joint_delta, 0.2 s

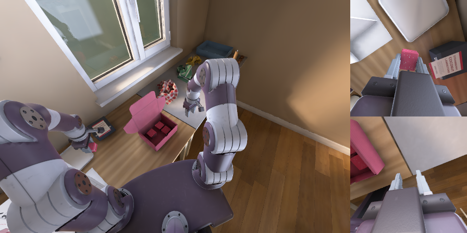R joints 13 17 24 100 0 37 -33, 426 -274 904, 0 -1 -100, 34 -94 1, 40. L joints 17 12 28 106 -22 32 85, 392 336 908, 2 21 -98, 99 -12 -1, 43. Torso joints 651. Base. Camera 12 -24 1517, 55 -20 -81, -33 -94 0

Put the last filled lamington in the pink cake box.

R500500500500501500499500 L422413532603478447477499
